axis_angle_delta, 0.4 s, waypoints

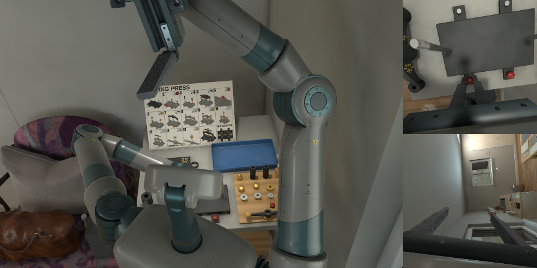R -2 -6 1904, -93 -35 9, 1 -25 -97, 128. L 394 278 881, 1 0 -100, 53 -85 0, 21. Base. Camera -316 -307 2119, 63 41 -66, 49 -87 -7

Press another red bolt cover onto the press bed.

right position: 0.0 0.0 0.0
left position: 0.0 0.1 0.0; rotation: 0.18 -0.24 0.95 0.2; gripper: 3.6
base: 0.0 -0.1 -0.1
